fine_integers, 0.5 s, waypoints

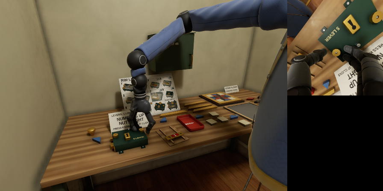R 634 -34 61, 1 0 -100, 98 21 1, 49, tips 0 -36 177, 15 36 178, -15 36 179. Base. Camera 160 427 484, 66 -68 -34, -73 -68 -5
63373,-3352,6124,19698,24309,90,4948,0,-3604,17678,1517,3583,17837,-1517,3605,17856,0,0,0

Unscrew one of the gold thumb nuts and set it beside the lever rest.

63277,-3330,6355,19720,24353,-40,2879,0,-2958,17721,1517,2765,17877,-1517,2789,17870,0,-1,-2
